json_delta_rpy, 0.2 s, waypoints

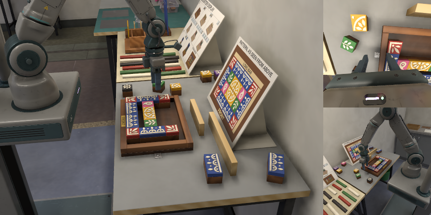R 468 132 83, 0 0 -100, 17 -99 0, 52. Base. Camera 393 -972 640, 7 85 -52, 99 -10 -3

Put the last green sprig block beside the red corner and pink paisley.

{"arm": {"position": {"x": 9.9, "y": 55.9, "z": -2.7}, "rotation": {"roll": 0.3, "pitch": -0.3, "yaw": -20.7}}}
